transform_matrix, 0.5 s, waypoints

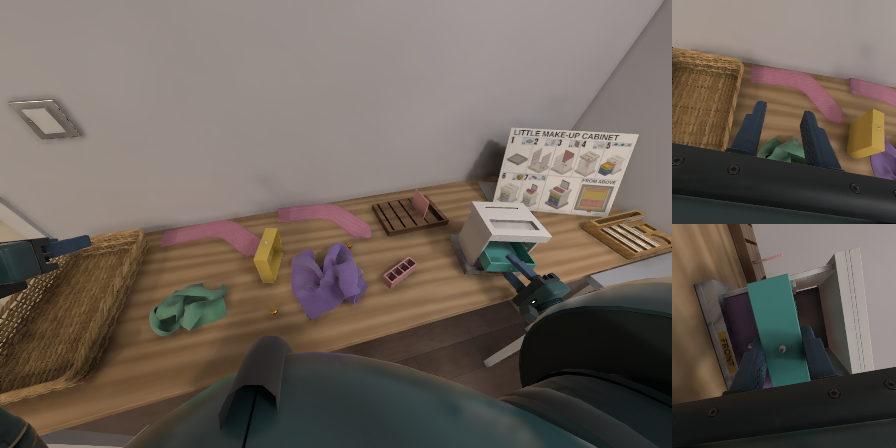R 341 -570 83, 100 -1 -1, 1 0 100, 36. L 465 355 301, 83 -8 -55, -10 -100 0, 38. Base. Head -15 44. Camera 109 -21 587, 69 -19 -69, -26 -97 0
right matrix: 0.013 0.009 1.000 0.341 1.000 -0.005 -0.013 -0.570 0.004 1.000 -0.009 0.083; gripper: 0.036
left matrix: 0.551 -0.097 0.829 0.465 -0.051 -0.995 -0.082 0.355 0.833 0.003 -0.553 0.301; gripper: 0.038
base: 0.000 0.000 0.000
head: -0.261 0.768

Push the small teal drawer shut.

right matrix: 0.013 0.009 1.000 0.340 1.000 -0.004 -0.013 -0.570 0.004 1.000 -0.009 0.083; gripper: 0.051
head: -0.259 0.768
